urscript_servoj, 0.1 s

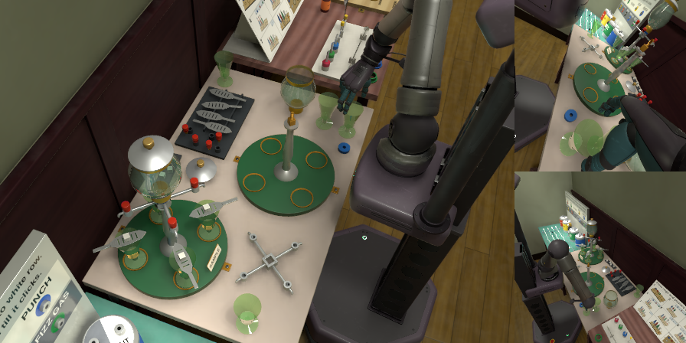R joints 69 40 6 108 25 61 -151, 269 -256 151, 0 0 -100, 34 94 0, 86, tips 15 -4 124, 23 97 125, 7 97 125, -10 40 66, -21 39 59. Torso joints 712. Base. Camera 53 916 1335, 25 -53 -81, -89 -45 2
servoj([1.1982, 0.6995, 0.1132, 1.8867, 0.4424, 1.0659, -2.6312])
rq_move(26)
set_thumb([0.015, -0.004, 0.124])
set_index([0.023, 0.097, 0.125])
set_middle([0.007, 0.097, 0.125])
set_ring([-0.010, 0.040, 0.066])
set_little([-0.021, 0.039, 0.059])
set_torso([0.712])
set_base([0.000, 0.000, 0.0000])

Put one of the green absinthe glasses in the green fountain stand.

servoj([1.2029, 0.7350, 0.1130, 1.8838, 0.4433, 1.0376, -2.6483])
rq_move(85)
set_thumb([0.015, 0.008, 0.124])
set_index([0.023, 0.084, 0.125])
set_middle([0.007, 0.085, 0.125])
